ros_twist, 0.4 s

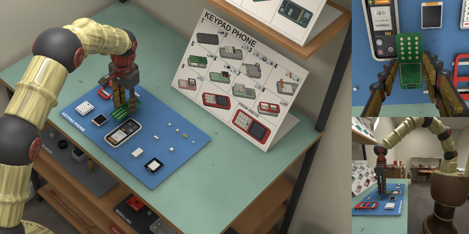R 661 287 64, 1 1 -100, -2 100 1, 43. Camera -156 -689 1502, 48 44 -76, 70 -71 3

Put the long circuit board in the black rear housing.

twist: {linear: {x: -0.116, y: -0.099, z: -0.028}, angular: {x: 0.00, y: 0.00, z: 0.00}}
gripper: {position: 0.040}
